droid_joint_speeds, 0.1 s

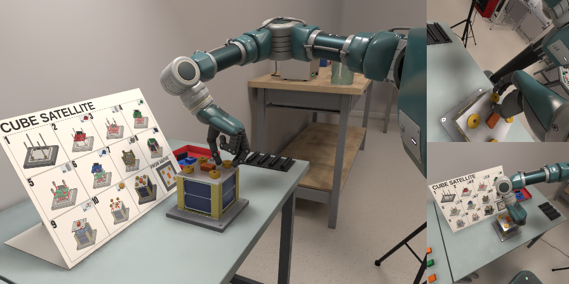R joints 100 33 -109 92 125 -101 -134, 447 -118 127, 1 2 -100, -99 -16 -1, 23, tips 15 28 124, 24 66 126, 6 66 125, -9 40 60, -22 40 53. Torso joints 631. Base. Camera 269 620 420, 26 -91 -31, -96 -27 -1

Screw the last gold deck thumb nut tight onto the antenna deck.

[0.05, -0.14, -0.07, 0.18, -0.40, -0.16, -0.77, 0.78, 0.000, 0.022, 0.000, -0.005, -0.027, 0.003, 0.000, -0.025, 0.006, -0.005, -0.001, 0.035, 0.004, -0.005, 0.025, 0.008, 0.000, 0.000, 0.00]
